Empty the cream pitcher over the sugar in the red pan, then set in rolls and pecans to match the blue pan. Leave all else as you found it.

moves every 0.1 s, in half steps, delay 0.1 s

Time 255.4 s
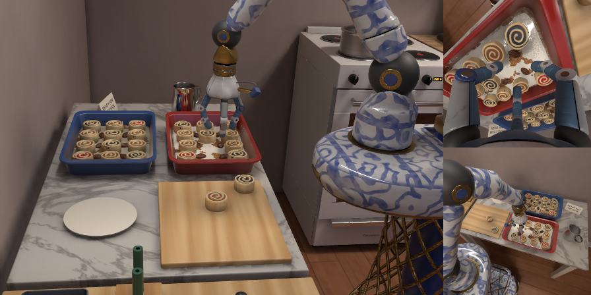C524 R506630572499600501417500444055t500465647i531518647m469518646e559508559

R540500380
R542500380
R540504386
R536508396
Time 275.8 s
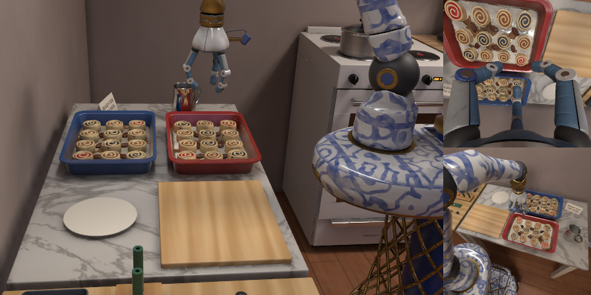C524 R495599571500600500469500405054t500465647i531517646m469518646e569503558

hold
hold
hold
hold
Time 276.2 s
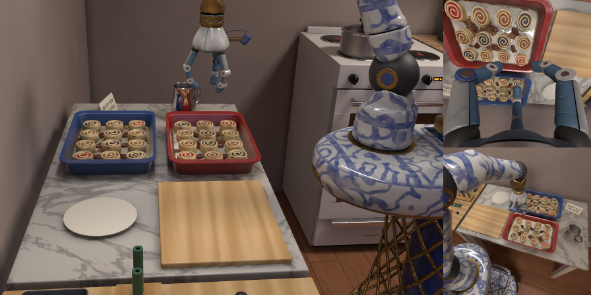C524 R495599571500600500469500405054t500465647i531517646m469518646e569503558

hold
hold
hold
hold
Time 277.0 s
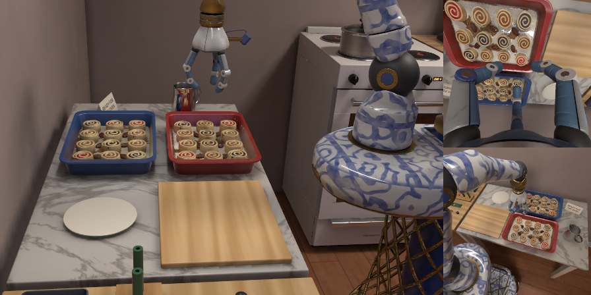C524 R495599571500600500469500405054t500465647i531517646m469518646e569503558

hold
hold
hold
hold
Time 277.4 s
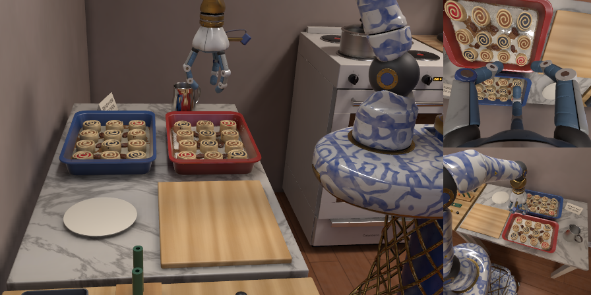C524 R495599571500600500469500405054t500465647i531517646m469518646e569503558

hold
hold
hold
hold
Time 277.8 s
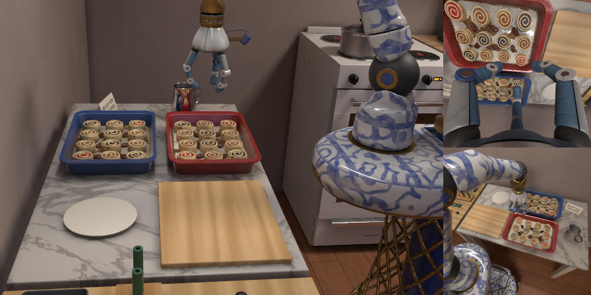C524 R495599571500600500469500405054t500465647i531517646m469518646e569503558

hold
hold
hold
hold
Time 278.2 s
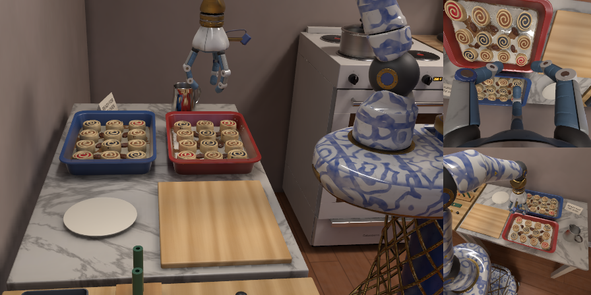C524 R495599571500600500469500405054t500465647i531517646m469518646e569503558

hold
hold
hold
hold
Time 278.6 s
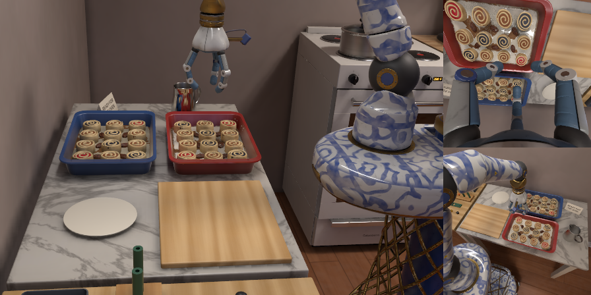C524 R495599571500600500469500405054t500465647i531517646m469518646e569503558

hold
hold
hold
hold
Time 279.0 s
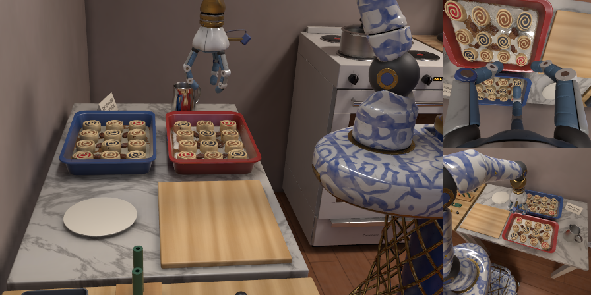C524 R495599571500600500469500405054t500465647i531517646m469518646e569503558

hold
hold
hold
hold
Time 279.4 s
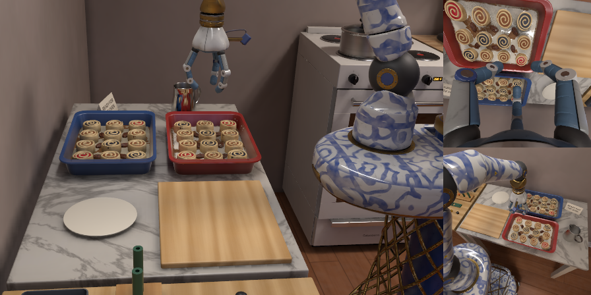C524 R495599571500600500469500405054t500465647i531517646m469518646e569503558

hold
hold
hold
hold
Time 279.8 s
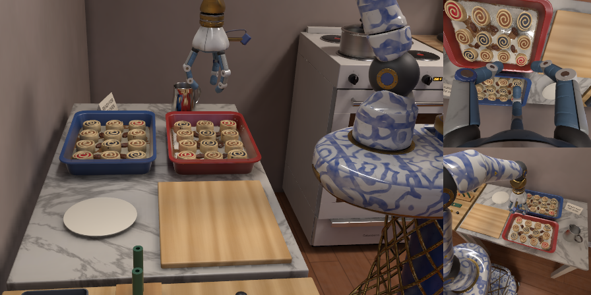C524 R495599571500600500469500405054t500465647i531517646m469518646e569503558

hold
hold
hold
hold
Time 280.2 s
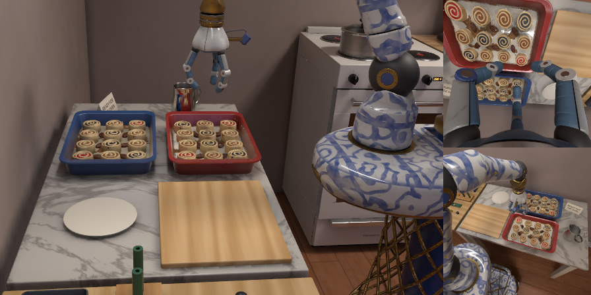C524 R495599571500600500469500405054t500465647i531517646m469518646e569503558

hold
hold
hold
hold
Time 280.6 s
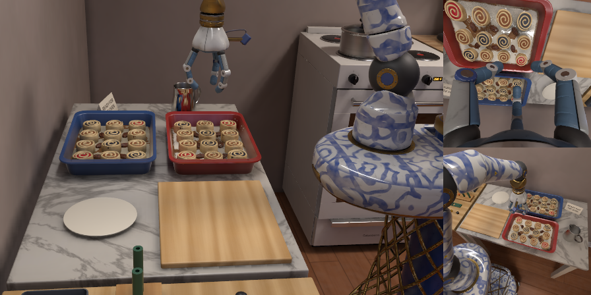C524 R495599571500600500469500405054t500465647i531517646m469518646e569503558

hold
hold
hold
hold
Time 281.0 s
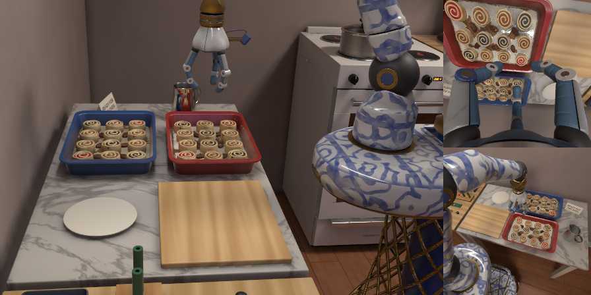C524 R495599571500600500469500405054t500465647i531517646m469518646e569503558

hold
hold
hold
hold
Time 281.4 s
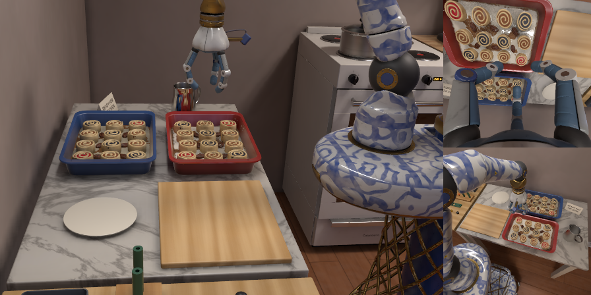C524 R495599571500600500469500405054t500465647i531517646m469518646e569503558

hold
hold
hold
hold
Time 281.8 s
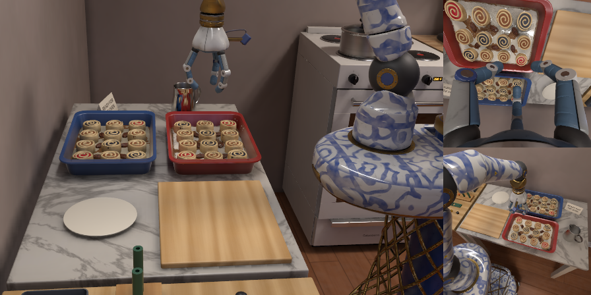C524 R495599571500600500469500405054t500465647i531517646m469518646e569503558

hold
hold
hold
hold
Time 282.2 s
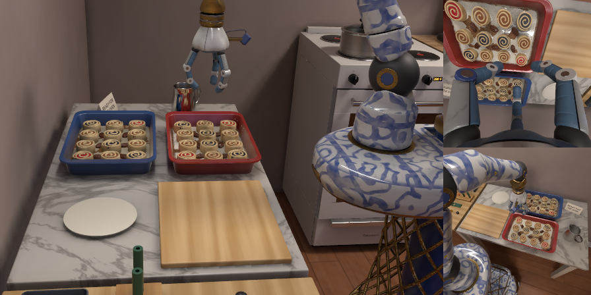C524 R495599571500600500469500405054t500465647i531517646m469518646e569503558

hold
hold
hold
hold
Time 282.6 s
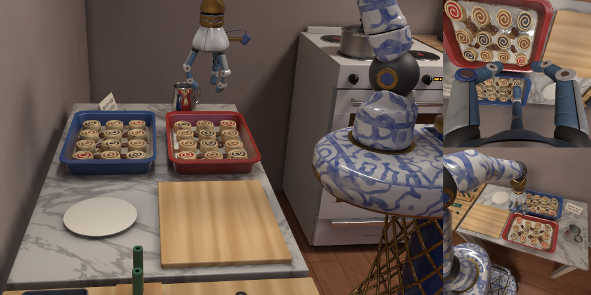C524 R495599571500600500469500405054t500465647i531517646m469518646e569503558

hold
hold
hold
hold
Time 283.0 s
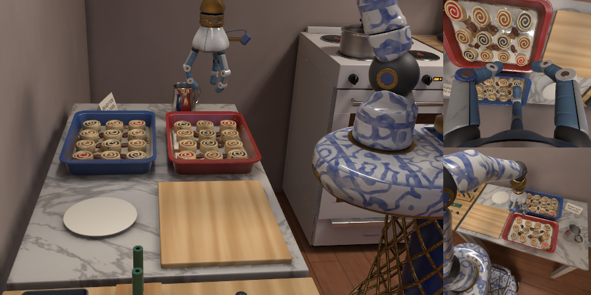C524 R495599571500600500469500405054t500465647i531517646m469518646e569503558

hold
hold
hold
hold
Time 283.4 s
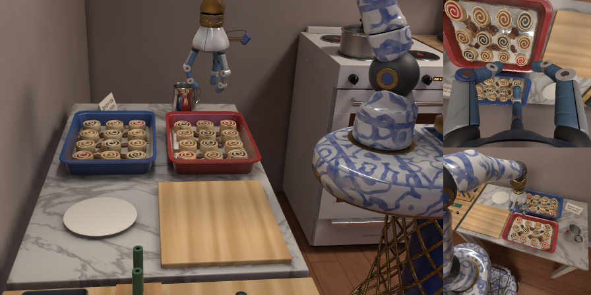C524 R495599571500600500469500405054t500465647i531517646m469518646e569503558

hold
hold
hold
hold
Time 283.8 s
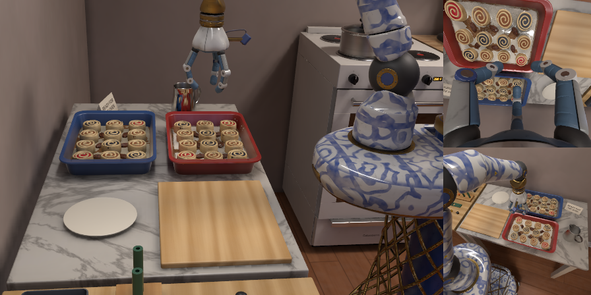C524 R495599571500600500469500405054t500465647i531517646m469518646e569503558

hold
hold
hold
hold
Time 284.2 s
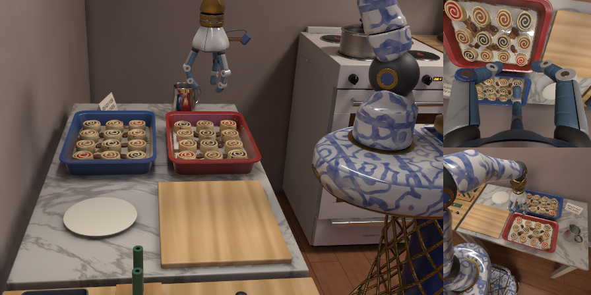C524 R495599571500600500469500405054t500465647i531517646m469518646e569503558

hold
hold
hold
hold
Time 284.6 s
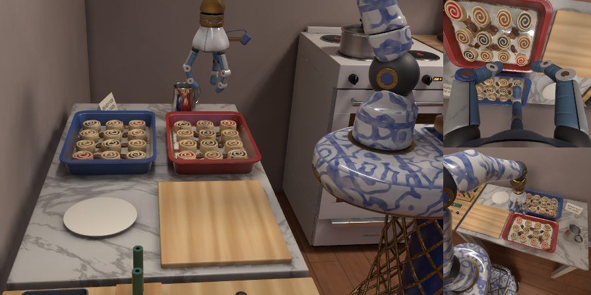C524 R495599571500600500469500405054t500465647i531517646m469518646e569503558

hold
hold
hold
hold
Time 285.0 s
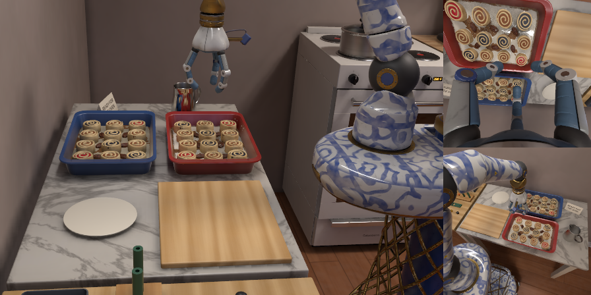C524 R495599571500600500469500405054t500465647i531517646m469518646e569503558

hold
hold
hold
hold
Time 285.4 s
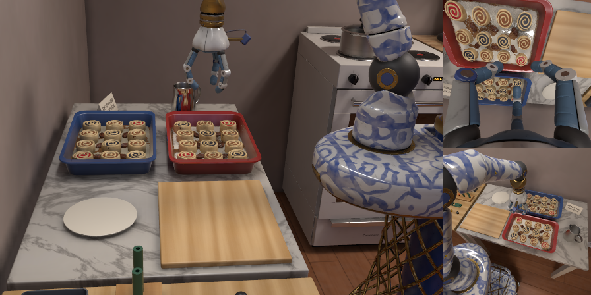C524 R495599571500600500469500405054t500465647i531517646m469518646e569503558

hold
hold
hold
hold
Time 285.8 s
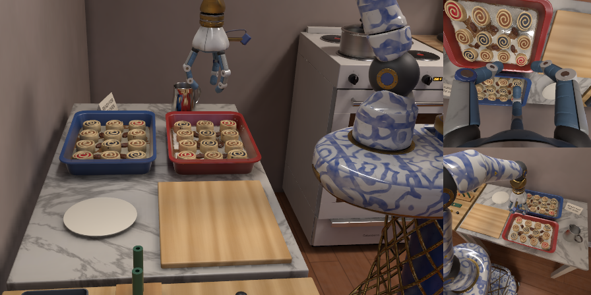C524 R495599571500600500469500405054t500465647i531517646m469518646e569503558

hold
hold
hold
hold
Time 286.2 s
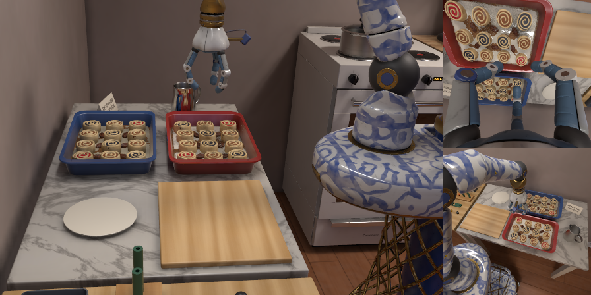C524 R495599571500600500469500405054t500465647i531517646m469518646e569503558

hold
hold
hold
hold
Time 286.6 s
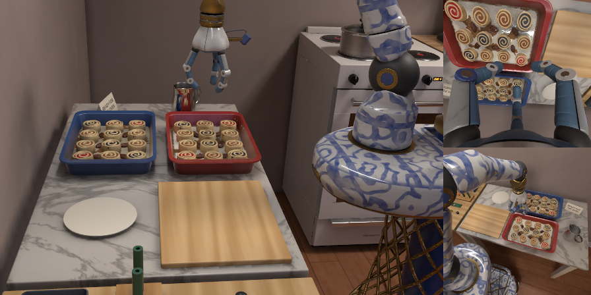C524 R495599571500600500469500405054t500465647i531517646m469518646e569503558

hold
hold
hold
hold
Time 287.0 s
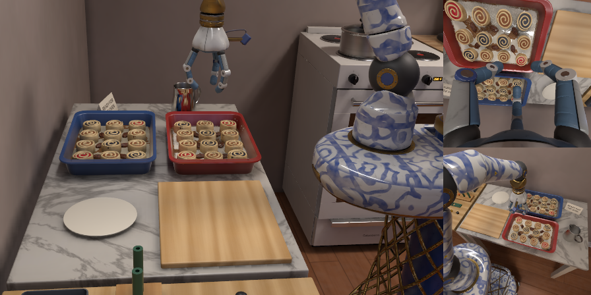C524 R495599571500600500469500405054t500465647i531517646m469518646e569503558

hold
hold
hold
hold
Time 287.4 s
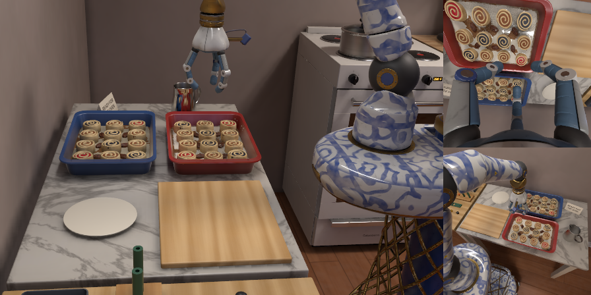C524 R495599571500600500469500405054t500465647i531517646m469518646e569503558

hold
hold
hold
hold
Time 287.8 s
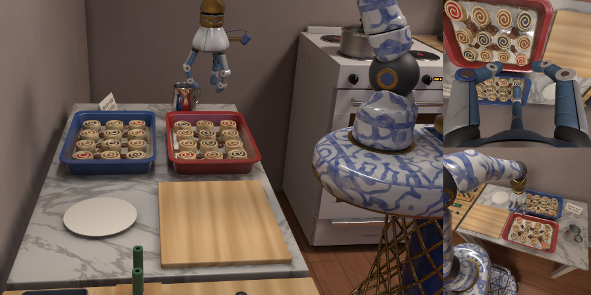C524 R495599571500600500469500405054t500465647i531517646m469518646e569503558

hold
hold
hold
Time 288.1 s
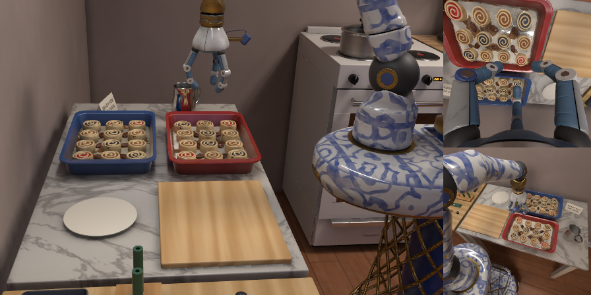C524 R495599571500600500469500405054t500465647i531517646m469518646e569503558

hold
hold
hold
hold
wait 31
done
